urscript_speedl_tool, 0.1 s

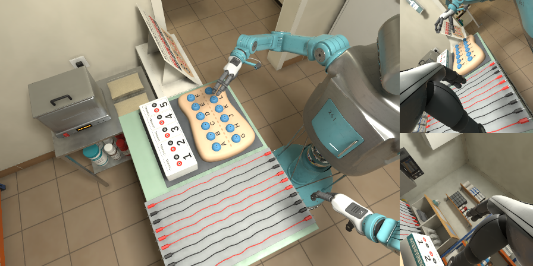R 54 780 577, -50 68 -53, -27 -71 -65, 96, tips 15 -12 123, 21 106 124, 4 106 125. L 368 758 111, 0 100 0, 62 0 -79, 96, tips 15 12 123, 21 -106 124, 4 -106 125. Base. Camera 1896, -3 89 45, 100 3 0

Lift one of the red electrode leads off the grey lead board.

speedl(in_tool([0.000, 0.000, 0.000, 0.00, 0.00, 0.00]), a=5) # right
rq_move(0) # right
set_thumb([0.000, 0.000, 0.000]) # right
set_index([0.000, 0.000, 0.000]) # right
set_middle([0.000, 0.000, 0.000]) # right
speedl(in_tool([0.000, 0.000, 0.000, 0.00, 0.00, 0.00]), a=5) # left
rq_move(0) # left
set_thumb([0.000, 0.000, 0.000]) # left
set_index([0.000, 0.000, 0.000]) # left
set_middle([0.000, 0.000, 0.000]) # left
set_base([0.090, -0.044, 0.37])
